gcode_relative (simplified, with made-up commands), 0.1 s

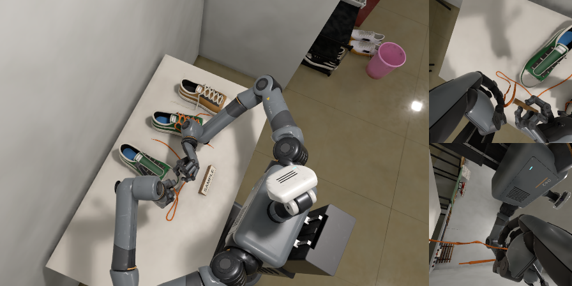R 392 8 199, 15 99 -7, -85 17 51, 4, tips 17 32 108, 25 60 109, 6 44 75, -13 40 67. L 384 60 264, -29 -73 -62, -4 -64 77, 0, tips 17 -40 108, 24 -51 110, 6 -45 64, -14 -43 56. Base. Camera 238 274 1452, 8 -35 -93, -86 -50 11

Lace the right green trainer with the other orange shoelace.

T1 G91 G1 X0.0 Y0.0 Z0.0 A0.0 B0.0 C0.0 S3.9
